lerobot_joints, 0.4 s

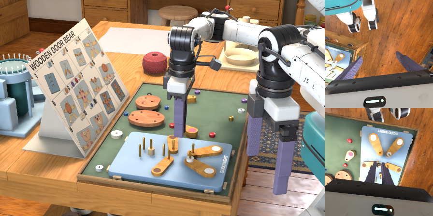R joints 90 48 -78 109 -86 101 -92, 431 -211 899, 1 0 -100, 44 90 0, 18. L joints 115 46 -83 114 117 -105 73, 357 178 1020, 0 0 -100, 0 100 0, 128. Torso joints 269. Camera 750 1000 1601, -19 -87 -45, -98 21 1
{"right_j1.pos": 89.8, "right_j2.pos": 48.2, "right_j3.pos": -77.9, "right_j4.pos": 109.3, "right_j5.pos": -86.4, "right_j6.pos": 101.3, "right_j7.pos": -92.5, "right_grip.pos": 14, "left_j1.pos": 115.2, "left_j2.pos": 45.7, "left_j3.pos": -83.0, "left_j4.pos": 114.3, "left_j5.pos": 117.2, "left_j6.pos": -104.7, "left_j7.pos": 73.4, "left_grip.pos": 100, "t1.pos": 269.4}

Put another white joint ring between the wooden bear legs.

{"right_j1.pos": 87.6, "right_j2.pos": 49.0, "right_j3.pos": -78.1, "right_j4.pos": 116.6, "right_j5.pos": -86.4, "right_j6.pos": 99.7, "right_j7.pos": -86.1, "right_grip.pos": 0, "left_j1.pos": 115.2, "left_j2.pos": 45.7, "left_j3.pos": -83.0, "left_j4.pos": 114.4, "left_j5.pos": 117.2, "left_j6.pos": -104.7, "left_j7.pos": 73.4, "left_grip.pos": 100, "t1.pos": 269.5}
